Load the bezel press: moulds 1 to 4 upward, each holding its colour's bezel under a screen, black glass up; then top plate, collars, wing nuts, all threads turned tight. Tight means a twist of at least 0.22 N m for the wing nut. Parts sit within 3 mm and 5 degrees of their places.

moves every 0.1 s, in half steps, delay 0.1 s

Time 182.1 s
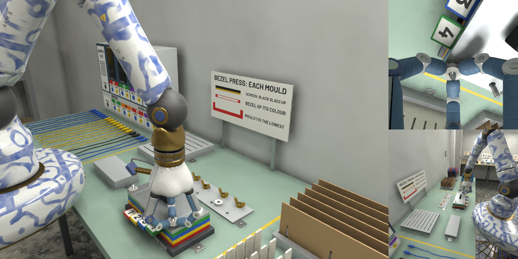C520 R488602378500600501578500563017t500483632i514508632m486508632e442472390

R500504500
hold
hold
Rt500502499m502498498
Rt500501500i499499500m501499500
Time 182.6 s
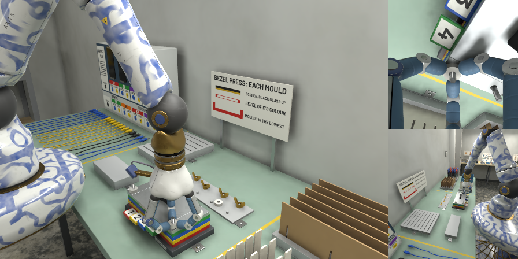C520 R488603378500600501577500563017t500483632i514508632m486508632e443473390

Rt500499500i501500500m499500500
Ri501501500m499501500
Rt500498500i502501500m498501500
Rt500498500
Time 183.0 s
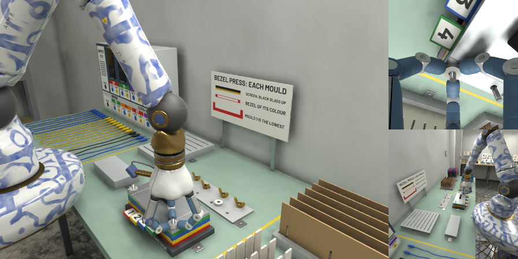C520 R488603378500600501577500563019t500481632i515508632m485509632e443473390

hold
Ri502501500m499501500
R501492503m499501500
R506458510m499501500e476480519
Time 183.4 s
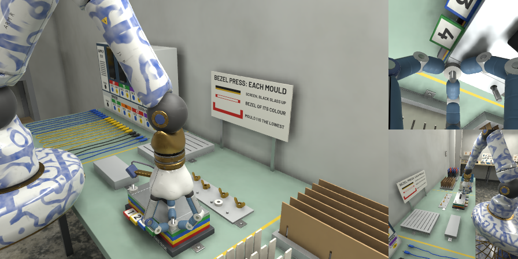C520 R488603378500600501577500563023t500480632i517509632m483509632e443473390

R514428521i501501500
R530436545
R547466566
R556498577
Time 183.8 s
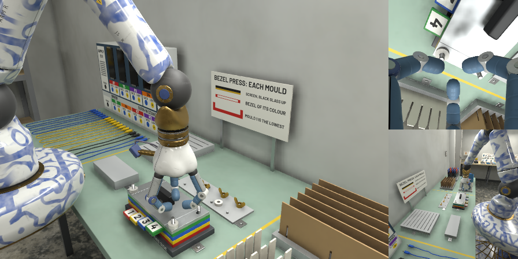C520 R491591384500600501577500563025t500479632i518510632m482510632e437469395

R556520582500498500500
R558530583
R556536582
R549550574
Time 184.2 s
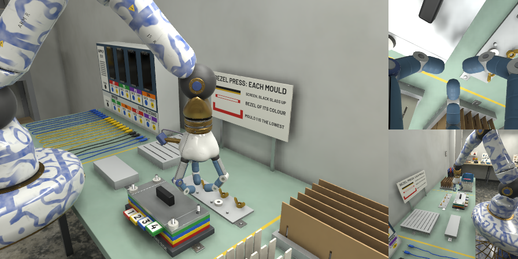C520 R503594401499600500577500564025t500479632i518511632m482510632e445474403

R542564561
R529558540
R517542523
R507524513
